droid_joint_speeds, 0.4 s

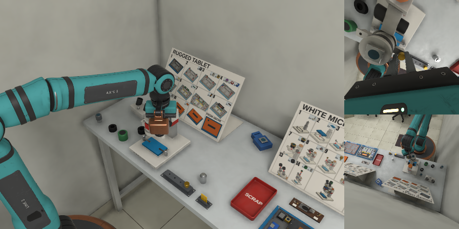R joints 3 -10 114 1 76 129, 552 -20 159, 0 1 -100, 73 -68 0, 18. Base. Camera 28 -745 934, 49 61 -62, 77 -64 -3

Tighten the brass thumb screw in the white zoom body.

[0.00, 0.00, -0.01, 0.00, 0.01, -0.02, 0.70, 0.000, 0.000, 0.000]
